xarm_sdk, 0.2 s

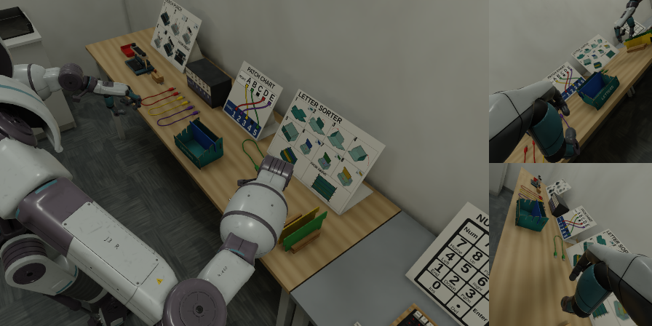R 651 -314 144, 17 -1 -99, 64 76 10, 23, tips 21 27 153, 22 88 154, 9 55 93. L 450 347 162, 28 -13 -95, -87 39 -31, 16, tips 24 -32 133, 25 -84 135, 9 -54 93. Base. Camera 77 -884 1052, 44 56 -70, 79 -62 0
right.set_servo_cartesian([651.4, -314.3, 144.4, 174.0, 7.9, 138.9])
right.set_gripper_position(168)
right.move_thumb(21.3, 27.5, 152.9)
right.move_index(22.2, 88.1, 154.4)
right.move_middle(8.7, 54.6, 92.6)
left.set_servo_cartesian([449.9, 347.3, 161.7, -162.2, 0.0, -114.2])
left.set_gripper_position(115)
left.move_thumb(23.7, -32.4, 133.4)
left.move_index(25.4, -83.8, 135.3)
left.move_middle(8.5, -54.2, 92.8)
base.move(0.0, 0.0, 0.0)

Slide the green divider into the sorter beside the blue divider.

right.set_servo_cartesian([653.6, -368.9, 142.8, 174.5, 7.4, 146.5])
right.set_gripper_position(170)
right.move_thumb(21.3, 27.8, 152.9)
right.move_index(22.3, 87.9, 154.4)
right.move_middle(8.7, 54.6, 92.7)
left.set_servo_cartesian([450.2, 347.2, 162.0, -162.2, 0.0, -114.2])
left.set_gripper_position(121)
left.move_thumb(23.7, -31.9, 134.0)
left.move_index(25.1, -83.9, 135.4)
left.move_middle(8.6, -54.2, 92.9)
